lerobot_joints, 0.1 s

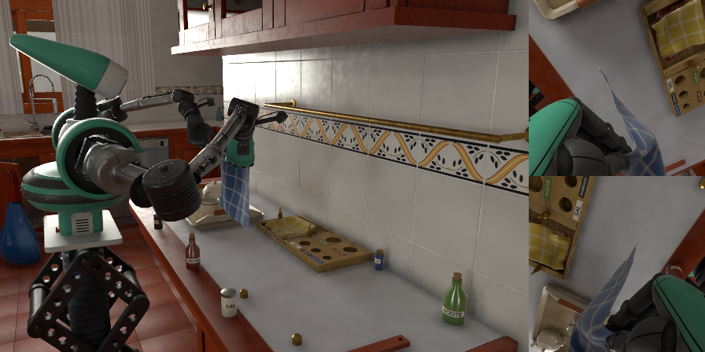R joints 69 75 -45 121 115 -75 151, 421 -149 353, 27 94 -20, -3 -20 -98, 0, tips 13 44 124, 21 50 126, 4 48 126, -13 47 122, -28 49 109. L joints 118 67 -98 121 121 -60 155, 421 73 358, 24 -95 -20, 2 -20 98, 0, tips 16 -47 123, 23 -53 127, 5 -45 124, -13 -47 122, -27 -49 109. Torso joints 334. Base. Camera -86 -1312 591, 43 87 -23, 90 -45 -1
{"right_j1.pos": 69.1, "right_j2.pos": 74.9, "right_j3.pos": -44.9, "right_j4.pos": 120.6, "right_j5.pos": 114.8, "right_j6.pos": -75.0, "right_j7.pos": 151.0, "right_grip.pos": 0, "right_thumb_x.pos": 13.4, "right_thumb_y.pos": 44.0, "right_thumb_z.pos": 123.5, "right_index_x.pos": 21.4, "right_index_y.pos": 49.9, "right_index_z.pos": 125.5, "right_middle_x.pos": 3.7, "right_middle_y.pos": 48.1, "right_middle_z.pos": 126.1, "right_ring_x.pos": -12.5, "right_ring_y.pos": 46.7, "right_ring_z.pos": 121.9, "right_little_x.pos": -27.9, "right_little_y.pos": 49.3, "right_little_z.pos": 109.3, "left_j1.pos": 117.9, "left_j2.pos": 67.5, "left_j3.pos": -97.5, "left_j4.pos": 121.3, "left_j5.pos": 121.5, "left_j6.pos": -59.6, "left_j7.pos": 154.8, "left_grip.pos": 0, "left_thumb_x.pos": 15.9, "left_thumb_y.pos": -47.0, "left_thumb_z.pos": 123.1, "left_index_x.pos": 22.9, "left_index_y.pos": -53.4, "left_index_z.pos": 126.6, "left_middle_x.pos": 5.2, "left_middle_y.pos": -44.6, "left_middle_z.pos": 123.9, "left_ring_x.pos": -12.8, "left_ring_y.pos": -46.5, "left_ring_z.pos": 121.9, "left_little_x.pos": -27.3, "left_little_y.pos": -49.3, "left_little_z.pos": 109.5, "t1.pos": 333.5, "forward.pos": 0.0, "left.pos": 0.0, "turn_left.pos": 0.0}

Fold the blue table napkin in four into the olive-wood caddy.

{"right_j1.pos": 69.1, "right_j2.pos": 74.9, "right_j3.pos": -44.9, "right_j4.pos": 120.6, "right_j5.pos": 114.9, "right_j6.pos": -75.0, "right_j7.pos": 151.0, "right_grip.pos": 0, "right_thumb_x.pos": 19.9, "right_thumb_y.pos": 79.1, "right_thumb_z.pos": 102.8, "right_index_x.pos": 18.8, "right_index_y.pos": 27.5, "right_index_z.pos": 113.8, "right_middle_x.pos": 5.5, "right_middle_y.pos": 35.4, "right_middle_z.pos": 118.9, "right_ring_x.pos": -12.5, "right_ring_y.pos": 46.6, "right_ring_z.pos": 122.0, "right_little_x.pos": -27.8, "right_little_y.pos": 49.6, "right_little_z.pos": 109.3, "left_j1.pos": 118.0, "left_j2.pos": 67.4, "left_j3.pos": -97.5, "left_j4.pos": 121.3, "left_j5.pos": 121.4, "left_j6.pos": -59.6, "left_j7.pos": 154.9, "left_grip.pos": 0, "left_thumb_x.pos": 20.6, "left_thumb_y.pos": -80.2, "left_thumb_z.pos": 102.8, "left_index_x.pos": 18.2, "left_index_y.pos": -27.6, "left_index_z.pos": 114.0, "left_middle_x.pos": 4.8, "left_middle_y.pos": -37.0, "left_middle_z.pos": 119.4, "left_ring_x.pos": -12.8, "left_ring_y.pos": -46.5, "left_ring_z.pos": 121.9, "left_little_x.pos": -27.4, "left_little_y.pos": -49.7, "left_little_z.pos": 109.5, "t1.pos": 333.5, "forward.pos": 0.0, "left.pos": 0.0, "turn_left.pos": 0.0}
